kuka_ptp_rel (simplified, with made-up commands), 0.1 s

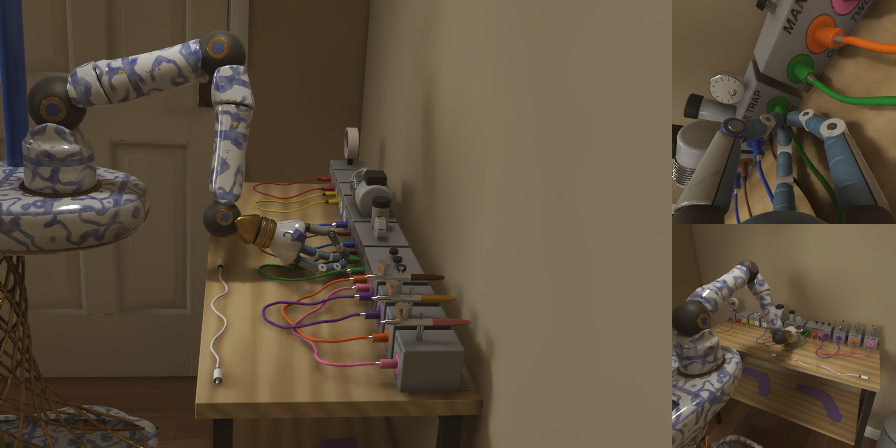R joints -3 65 -28 118 -18 -79 -152, 635 -124 35, 95 1 -32, -32 2 -95, 6, tips 0 -9 145, 10 7 146, -9 6 146. Torso joints 532. Base. Camera 421 -1585 660, 13 93 -35, 99 -11 6

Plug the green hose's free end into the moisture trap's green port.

PTP_REL {A1 -0.03, A2 0.07, A3 0.02, A4 -0.65, A5 0.01, A6 0.61, A7 0.18}
GRIP(0.0)
